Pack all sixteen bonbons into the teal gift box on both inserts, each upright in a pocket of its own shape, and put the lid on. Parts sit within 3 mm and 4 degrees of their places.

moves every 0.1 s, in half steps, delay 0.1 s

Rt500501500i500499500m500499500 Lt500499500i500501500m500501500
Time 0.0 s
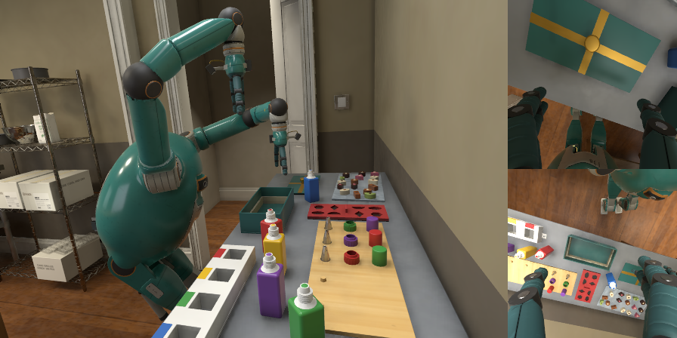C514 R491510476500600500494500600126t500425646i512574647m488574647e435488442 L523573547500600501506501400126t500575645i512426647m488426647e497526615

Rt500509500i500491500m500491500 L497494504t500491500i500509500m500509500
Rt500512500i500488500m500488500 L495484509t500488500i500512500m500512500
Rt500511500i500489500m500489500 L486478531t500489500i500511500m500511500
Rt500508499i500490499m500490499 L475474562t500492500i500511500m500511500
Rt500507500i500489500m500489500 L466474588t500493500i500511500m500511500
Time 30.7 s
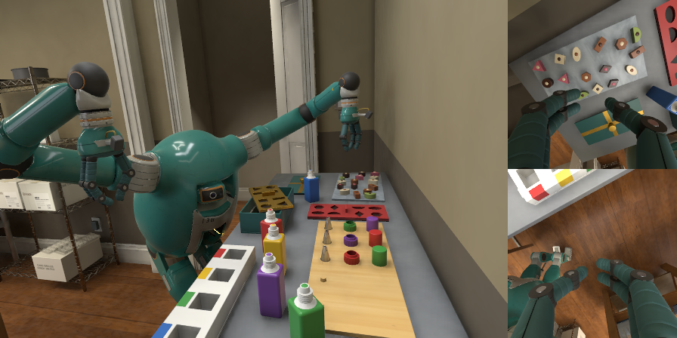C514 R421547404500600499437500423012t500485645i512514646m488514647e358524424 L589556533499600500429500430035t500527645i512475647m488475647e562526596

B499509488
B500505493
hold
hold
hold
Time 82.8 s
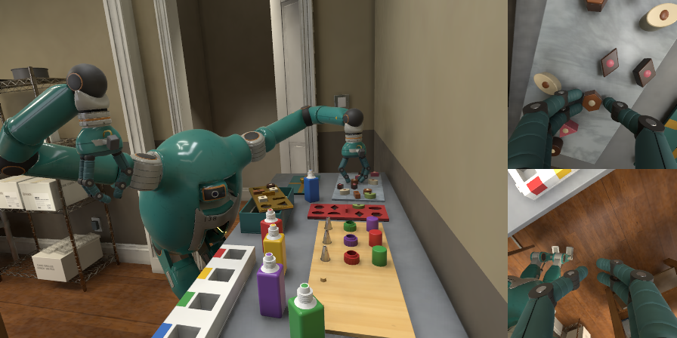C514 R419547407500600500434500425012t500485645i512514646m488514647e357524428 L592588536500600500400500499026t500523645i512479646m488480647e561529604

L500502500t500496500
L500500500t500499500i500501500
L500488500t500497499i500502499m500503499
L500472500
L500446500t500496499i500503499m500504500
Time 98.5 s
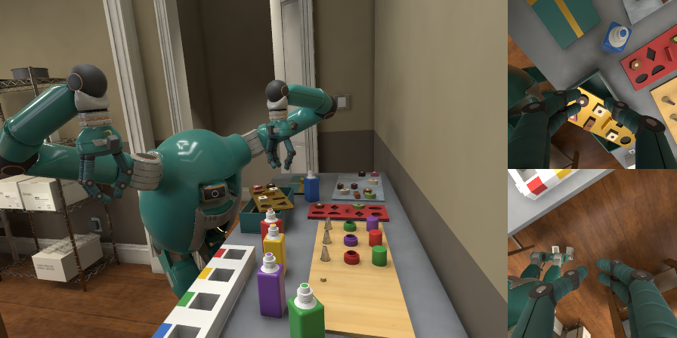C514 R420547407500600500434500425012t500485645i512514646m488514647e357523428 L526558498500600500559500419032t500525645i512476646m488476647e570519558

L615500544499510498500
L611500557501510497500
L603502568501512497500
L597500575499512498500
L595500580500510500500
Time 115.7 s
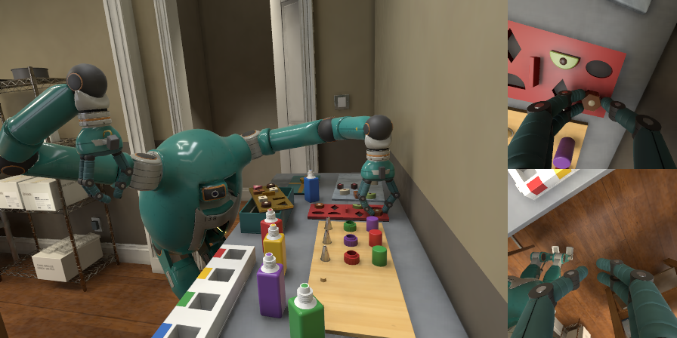C514 R419547407500600500434500425012t500485645i512514646m488514647e357523428 L584589459500600500600500492024t500522645i512481646m488480647e569538531

Lt500503500
hold
Li500498500
Lt500501500m500499500
L500498500
L500492500
L500480500
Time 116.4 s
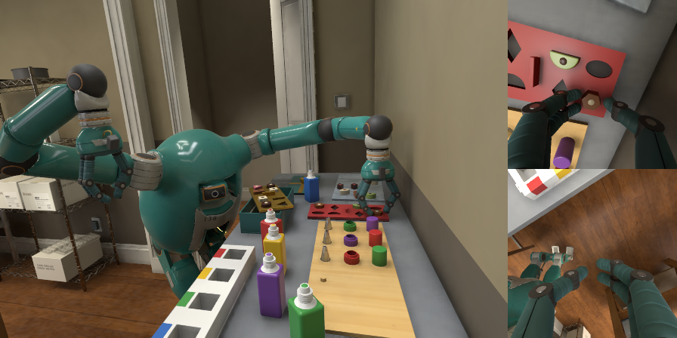C514 R419547407500600500434500425012t500485645i512514646m488514647e357523428 L584589459500600500600500492032t500525646i512476646m488476647e569537531

L504468513500496500500
L512458534500488500500
L524464562500476500500
L533478589500468500500
L538492604500462500500
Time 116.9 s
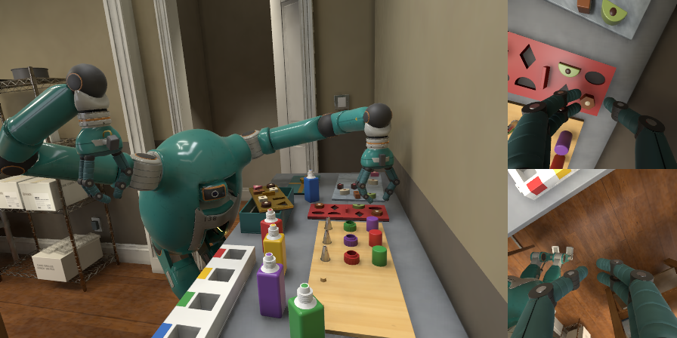C514 R419547407500600500434500425012t500485645i512514646m488514647e357523428 L587580468500600500600500504032t500525646i512476646m488476647e572533543

L539498606501460502500
L539500606501460502500
L539502606500462500500
L539500606500462500500
L539500606501460502500
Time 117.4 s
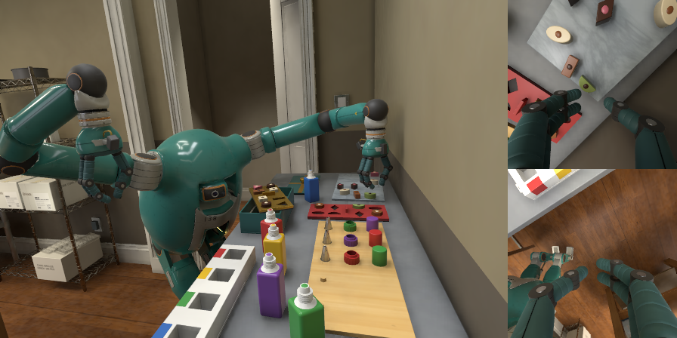C514 R419547407500600500434500425012t500485645i512514646m488514647e356523428 L597580498500600500592500540032t500525646i512476646m488476647e574533570

L538500604501460502500
L538502604500462500500
L534500592500466500500
L529502577500472500500
L522504554500480500500
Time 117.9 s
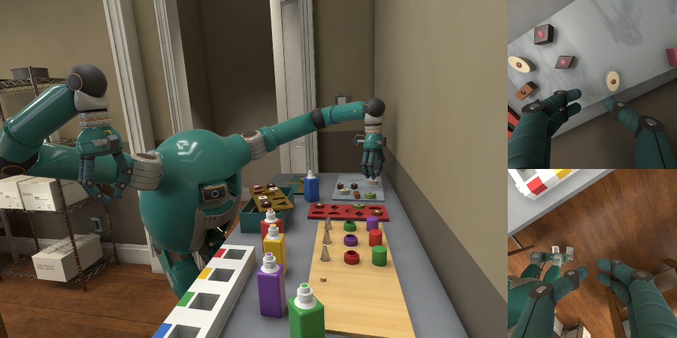C514 R419547407500600500434500425012t500485645i512514646m488514647e356523428 L607580526500600499571500570032t500525646i512476646m488476647e569531590

L513506531503488501500
L505506515503494501500
L501504506
L501500502
hold
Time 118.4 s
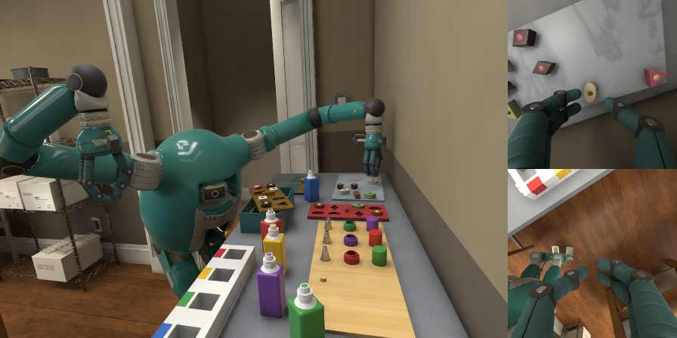C514 R419547407500600500434500425012t500485645i512514646m488514647e357523428 L609581531500600500566500575032t500525646i512476646m488476647e568531593

hold
hold
L495512498499502498500m500501500
L492522497499504498500t500496499i500502500m500503499
L495524498t500498500m500502500
L499522498t500497499m500503499
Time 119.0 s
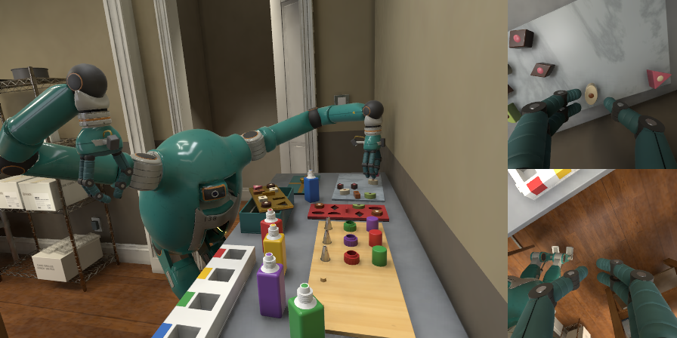C514 R419547407500600500434500425012t500485645i512514646m488514647e357523428 L608584531501600500568500573028t500523645i512477646m488478646e568532593

L500520500t500501500i500499500m500499500
L500516500t500501500i500500501m500499500
L500512500
L500508500
hold
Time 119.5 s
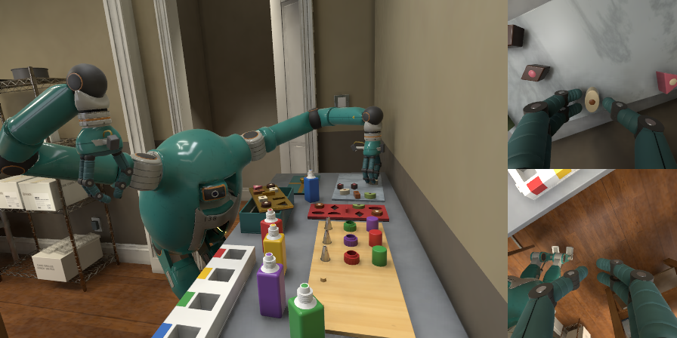C514 R419547407500600500434500425012t500485645i512514646m488514647e357523428 L608588531500600500568500573029t500524645i512477647m488478646e568532594

hold
hold
Lt500496500i500506499m500504500
hold
L500500500500498500500i500506499m500504500
L500502500t500496500i500505500m500504500
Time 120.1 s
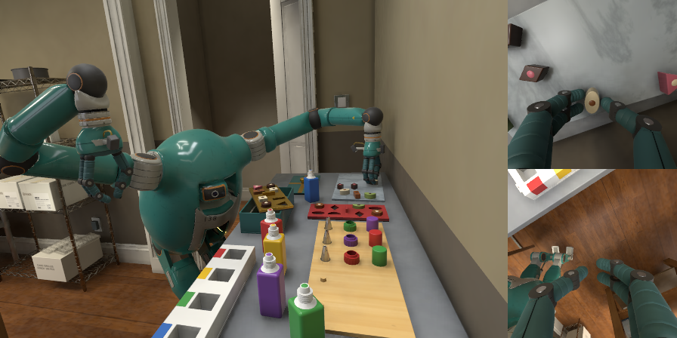C514 R419547407500600500434500425012t500485645i512514646m488514647e357523428 L608588531500600500567500574021t500520645i512483646m488481646e568532594

L500502500501498502500t500496500m500504500
L500498500t500499500i500499500m500504500
L500488500t500499499i500502499m500501499
L500476496t500497498i500504498m500502499
L492462475498494501500t500497499i500503499m500500499e503488483
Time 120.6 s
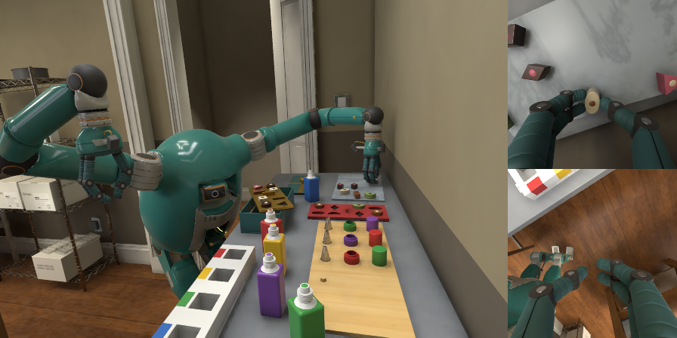C514 R419547407500600500434499425012t500485645i512514646m488514647e357523428 L608585530500600500566500575017t500518645i512485646m488483646e568532593

L482456451500488500500m500502500
L470466421500484500500t500497500
L462484401500480500500
L459496391500476500500m500502499
L460498388500476500500
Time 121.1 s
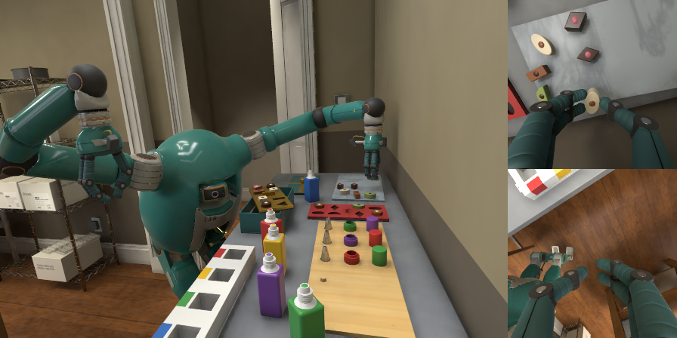C514 R419547407500600500434499425012t500485645i512514646m488514647e357524428 L599579506500600500552500586017t500518645i512485646m488483646e573531577

L459500391500476500500t500496499i500503500m500503499
L459500391500476500500
L460502392500478500500
L463504398498478501500
L469510415498482501500
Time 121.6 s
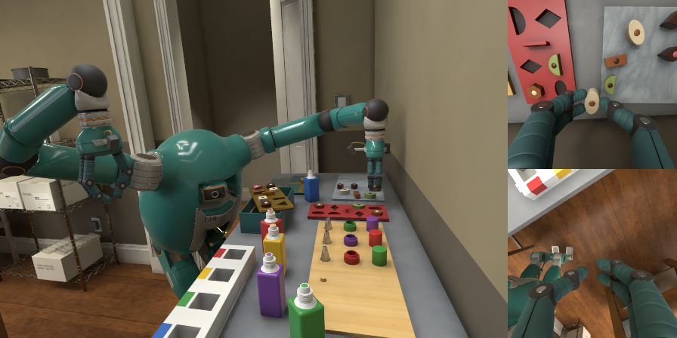C514 R419547407500600500434499425012t500485645i512514646m488514647e357524428 L590579479500600500534500594017t500518645i512485647m488483646e574532551

L475518436499486498500
L487524464499492498500e493500468
L496522488e499502494
L500512500
hold
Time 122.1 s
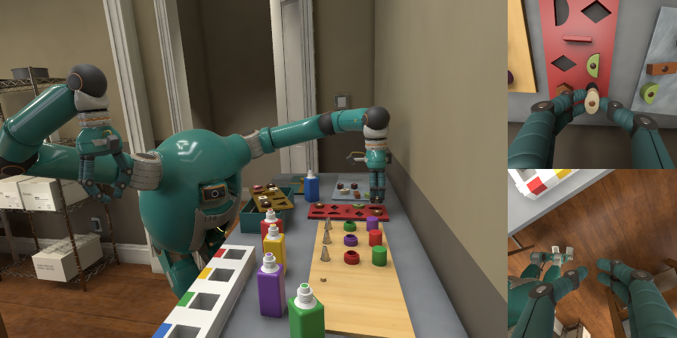C514 R419547407500600500434500425012t500485645i512514646m488514647e356523428 L587584470500600500528500596017t500518645i512485647m488483646e572534543

hold
L500500500
L500502500
L498510501500494500500
L497516499501490502500
L497516499
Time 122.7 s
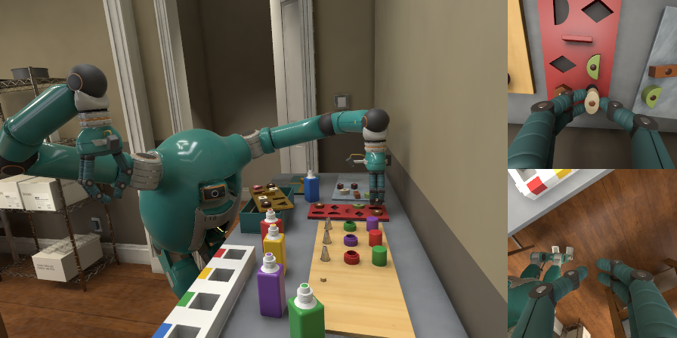C514 R419547407500600500434500425012t500485645i512514646m488514647e356523428 L587586470500600500524500597017t500518645i512485647m488483646e573534543

L499514498500498500500
L500510500
L501508502
hold
L500502500
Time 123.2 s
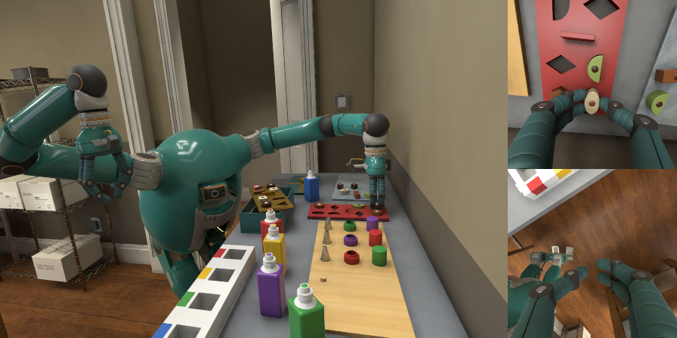C514 R419547407500600500434500425012t500485645i512514646m488514647e356523428 L587589470500600500523500597017t500518645i512485647m488483646e573535543

hold
hold
Lt500498499i500502499m500501499
Lt500499500i500501500m500501500
Lt500502500i500498500m500498500
Lt500503500i500497500m500497500
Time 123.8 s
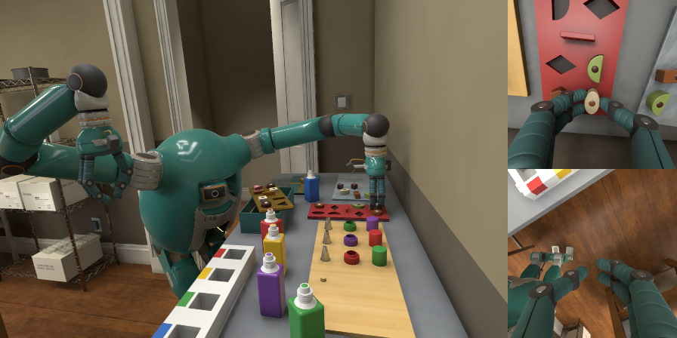C514 R419547407500600500434500425012t500485645i512514646m488514647e356523428 L587589470500600500523500597018t500519646i512484647m488483646e573536543

Lt500504500i500496500m500496500
Li500495500
hold
hold
hold
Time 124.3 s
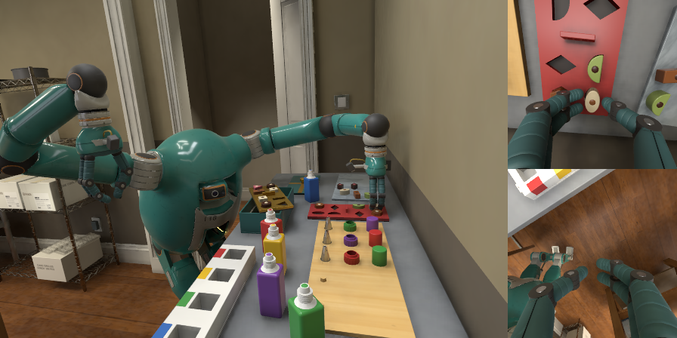C514 R419547407500600500434500425012t500485645i512514646m488514647e356523428 L587589470500600500523500597027t500523646i512478647m488479646e573536543

hold
L500494500
L500484500
L504472512500502500500
L507464532500506500500
L511468555500512500500
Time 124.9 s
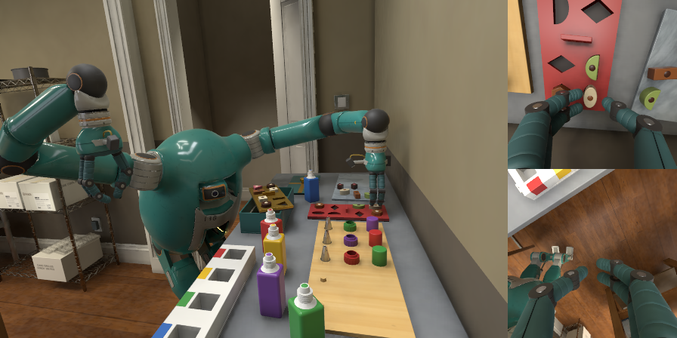C514 R419547407500600500434500425012t500485645i512514646m488514647e356523428 L587584473500600500525500597027t500523646i512478647m488479646e573533546

L515480575500516500500
L517492579500516500500
L514496569500514500500
L510498551500510500500
L507500532500506500500
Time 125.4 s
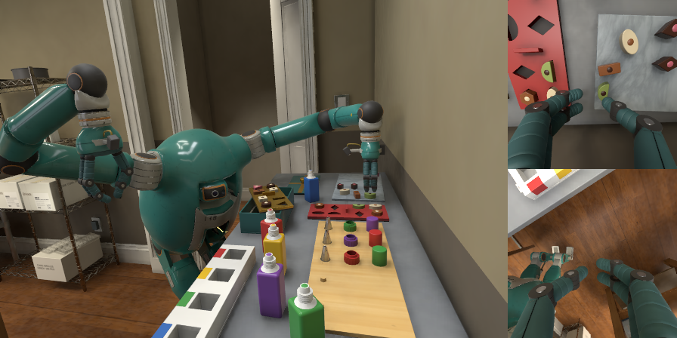C514 R419547407500600500434500425012t500485645i512514646m488514647e356523428 L590581491500600500538500593027t500523646i512478647m488479646e574532564

L503500516500504500500
hold
hold
hold
L502504499t500499500i500502499m500501500
L502510499
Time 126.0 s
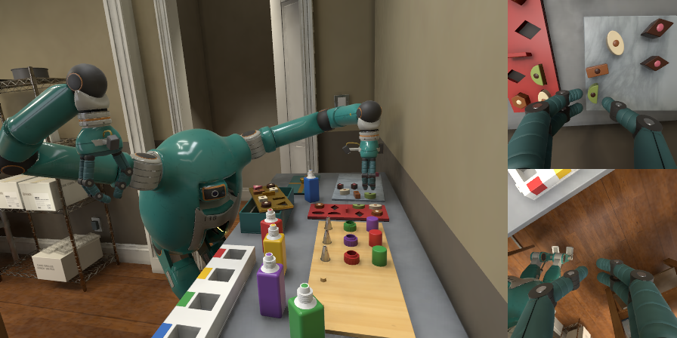C514 R419547407500600500434500425012t500485645i512514646m488514647e356523428 L591581493500600500539500592027t500523646i512478647m488479646e574532566

L500520500
L500526500t500499500
L503526501501502502500
L503522501
L500516500
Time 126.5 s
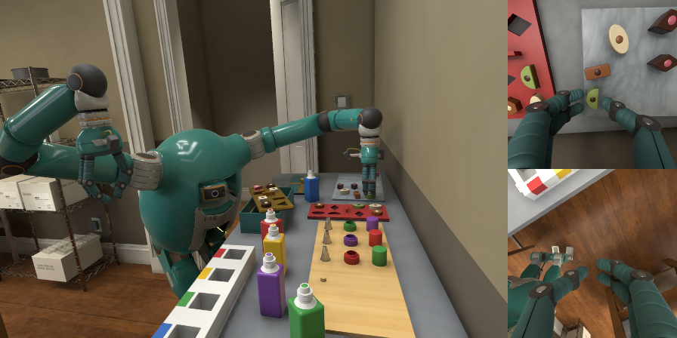C514 R419547407500600500434500425012t500485645i512514646m488514647e356523428 L591587494499600500540500592024t500521646i512480646m488480646e575534566

L500510500
L500504500
hold
hold
Lt500496500i500503500m500504500
Lt500495500i500504500m500505500
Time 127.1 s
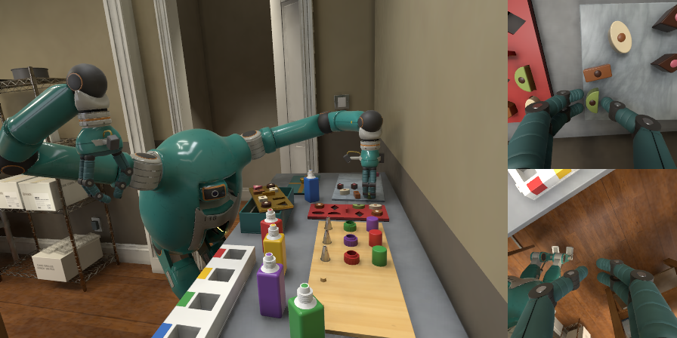C514 R419547407500600500434500425012t500485645i512514646m488514647e356523428 L591588494499600500540500592023t500520646i512480646m488480646e575535566

L500500500501498497500t500495500i500504500
Lt500495500i500504500m500505500
Lt500496500i500504500m500505500
Lt500499500i500504500m500501500
L498488501t500497498i500501499m500502499
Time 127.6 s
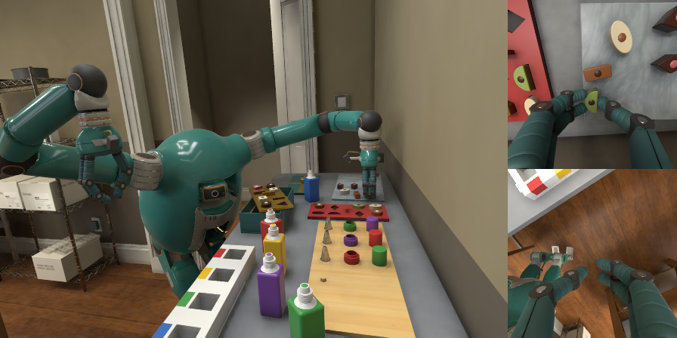C514 R419547407500600500434500425012t500485645i512514646m488514647e356523428 L591588494501600500539499592013t500515646i512485647m488485647e575534566

L497474499500504500500t500494497i500502499m500504498
L490460494500524500500
L480456486500550500500t500494498i500504499
L469468477500574500500e497484479
L462488472500590500500
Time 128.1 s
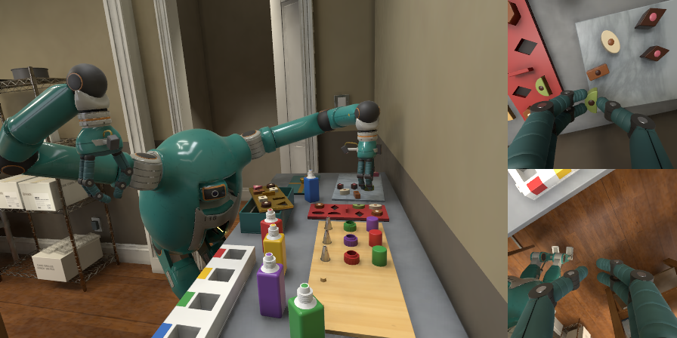C514 R419547407500600500434499425012t500485645i512514646m488514647e356523428 L587579491500600500568500573012t500514645i512485646m488485646e574531563

L456496470500596500500
L459500471500598500500
L459500471502598499500
L459500471500598500500
L458500469500598500500
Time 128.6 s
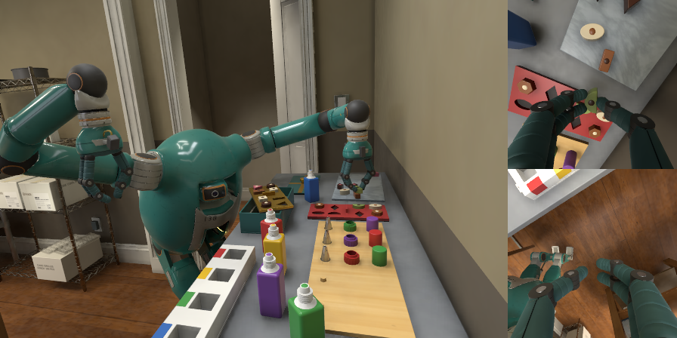C514 R419547407500600500434500425012t500485645i512514646m488514647e356523428 L575579482500600500598500481012t500514645i512485646m488485646e574533556

L459500471500598500500
L459500471500598500500e495498467
L459500471500598500500
L456500470499600498500
L459502471499600498500
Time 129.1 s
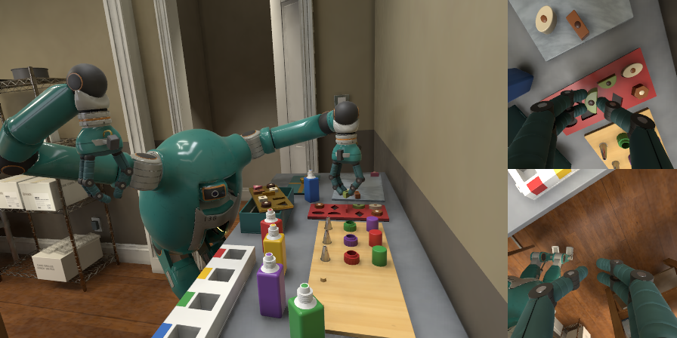C514 R419547407500600500434500425012t500485645i512514646m488514647e356523428 L564579473500600500544500410012t500514645i512485646m488485646e573534547

L459502471500596500500
L462504472500592500500
L468510476500578500500
L473518482500562500500
L486524489500536500500
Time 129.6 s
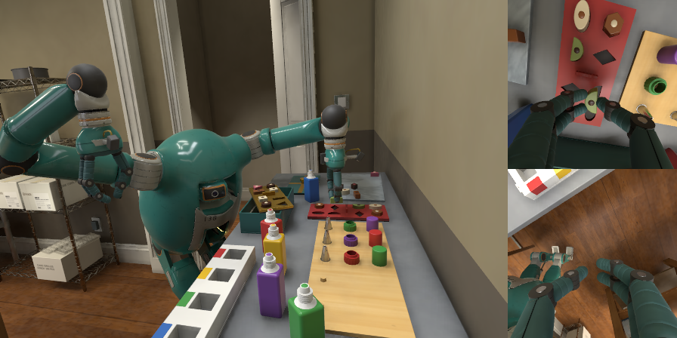C514 R419547407500600500434500425012t500485645i512514646m488514647e356523428 L555581467500600500478500402012t500514645i512485646m488485646e572537538

L496524497
L500516500498502501500
hold
hold
hold
L499508498502502499500
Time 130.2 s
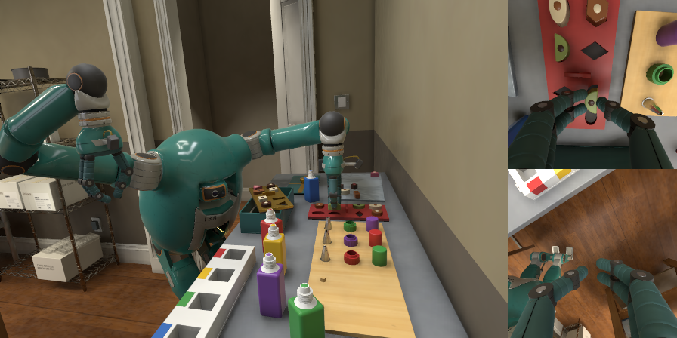C514 R419547407500600500434500425012t500485645i512514646m488514647e356523428 L555584467500600500472500404012t500514645i512485646m488485646e572539538

L498514496502506499500
L499516498
L500514500
L500510500
L500508500t500496499m500505498
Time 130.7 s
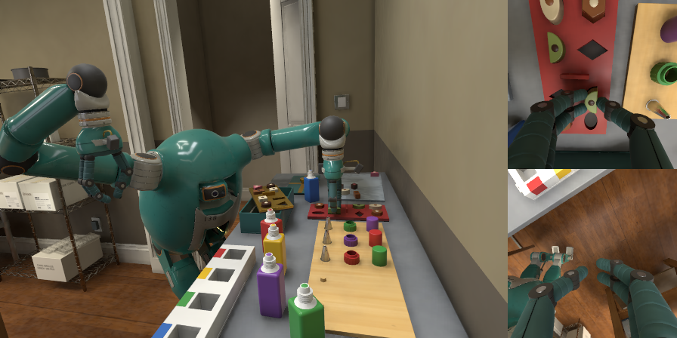C514 R419547407500600500434500425012t500485645i512514646m488514647e356523428 L555588466500600500470500405012t500514645i512485646m488485646e572540538

hold
L500502500
hold
hold
Lt500497499i500502499m500502499
Lt500499500i500500501m500500501
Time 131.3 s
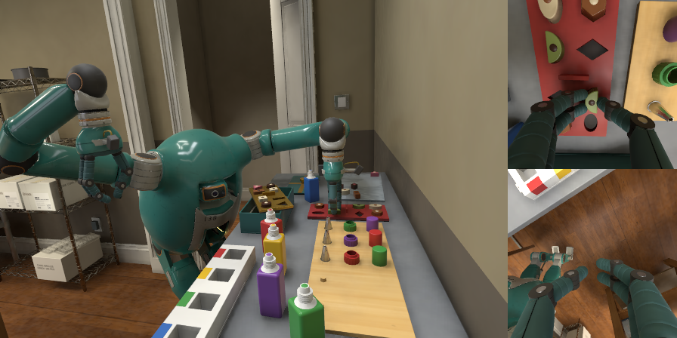C514 R419547407500600500434500425012t500485645i512514646m488514647e356523428 L555589466500600500470500405012t500515646i512485646m488486646e572540538

Lt500502500i500498500m500498500
Lt500503500i500497500m500497500
Lt500504499i500496499m500496499
Lt500505500
Li500498500m500498500
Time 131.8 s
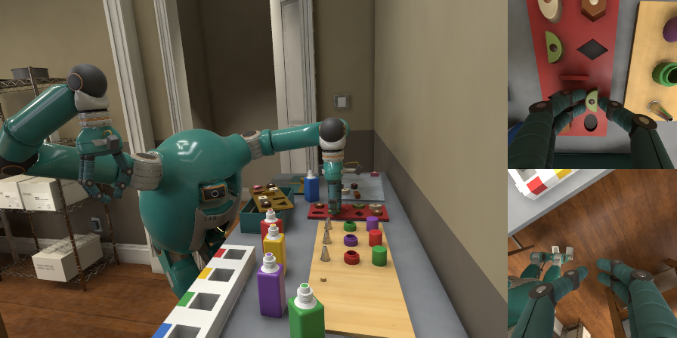C514 R419547407500600500434500425012t500485645i512514646m488514647e356523428 L555589466500600500470500405019t500518645i512482646m488482646e572540538

hold
Lm500499501
hold
L500492500
L500482500e497482499
L507468510500510500500e500480509
